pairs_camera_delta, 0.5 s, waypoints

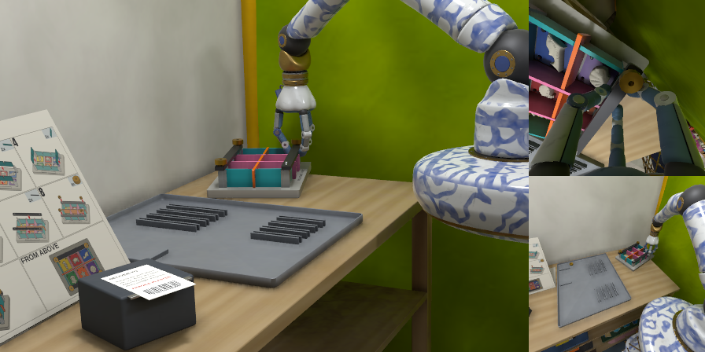R 76 -64 2043, 3 97 23, 99 0 -13, 28, tips 0 -18 151, 20 13 147, -20 13 147. Base. Camera 1286, -4 -97 -24

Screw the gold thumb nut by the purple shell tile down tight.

position x=-1 y=+3 z=-9 rotation rx=-0.2 ry=+1.7 rz=-0.3 grip=-15 thumb thumb_x=+0 thumb_y=+9 thumb_z=-3 index index_x=+1 index_y=-8 index_z=+0 middle middle_x=+0 middle_y=-6 middle_z=-1 | base forward=+0 left=+0 turn_left=+0.0
